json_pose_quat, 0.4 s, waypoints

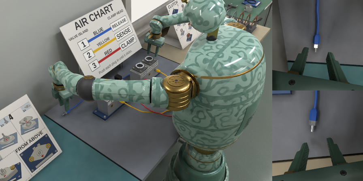R 562 -334 39, 9 5 -99, 98 19 10, 40. L 615 335 62, 2 5 -100, -99 16 -2, 40. Base. Camera -283 912 1043, 46 -59 -66, -79 -61 0
{"right": {"position": [0.562, -0.334, 0.039], "rotation": [0.017, 0.636, 0.770, 0.048], "gripper": 0.040}, "left": {"position": [0.615, 0.335, 0.062], "rotation": [0.025, -0.646, 0.763, 0.011], "gripper": 0.040}, "base": [0.000, 0.000, 0.000]}

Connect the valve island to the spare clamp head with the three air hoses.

{"right": {"position": [0.560, -0.338, 0.036], "rotation": [-0.039, 0.742, 0.668, 0.045]}, "left": {"position": [0.619, 0.316, 0.060], "rotation": [0.030, -0.688, 0.725, 0.028]}}
